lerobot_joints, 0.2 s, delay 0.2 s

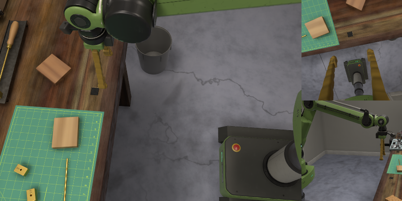R joints 4 29 106 0 90 -4, 831 -56 1067, -1 0 -100, 0 -100 0, 96. Torso joints 200. Camera 652 368 1795, 5 -41 -91, -100 -8 -1
{"j1.pos": 4.2, "j2.pos": 29.0, "j3.pos": 106.2, "j4.pos": 0.3, "j5.pos": 89.6, "j6.pos": -4.2, "grip.pos": 100, "t1.pos": 199.7}

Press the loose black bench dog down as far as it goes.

{"done": true}
